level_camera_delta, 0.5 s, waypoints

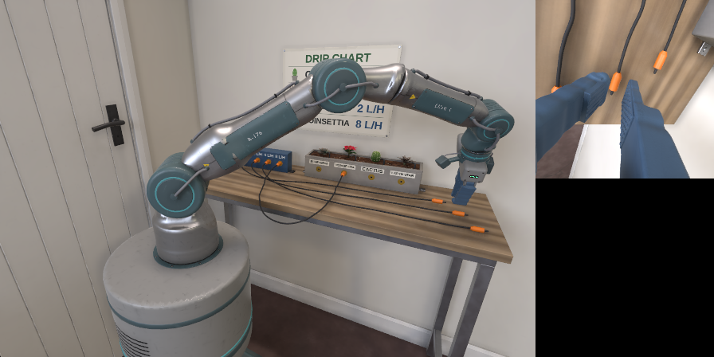R 547 359 747, 16 93 34, 37 -37 85, 19. Base. Camera 432, 0 37 93, 100 1 0

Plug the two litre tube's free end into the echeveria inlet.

R516556517499505498500 B500500500
